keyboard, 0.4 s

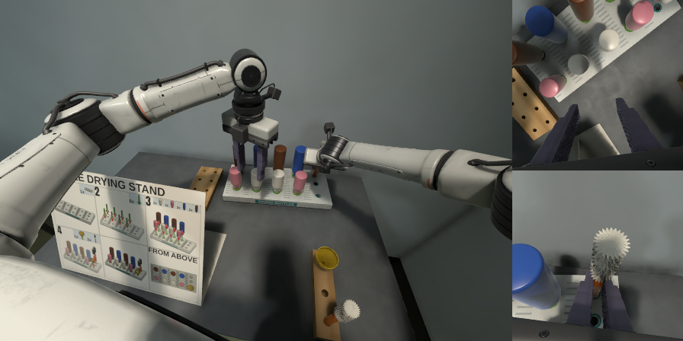R 237 478 520, 15 77 62, 97 0 -23, 13. L -15 361 371, 0 100 0, 82 0 -58, 58. Base. Head 20 44. Camera 559, 0 70 72, 100 0 0

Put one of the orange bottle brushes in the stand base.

R> d1 f9 z19
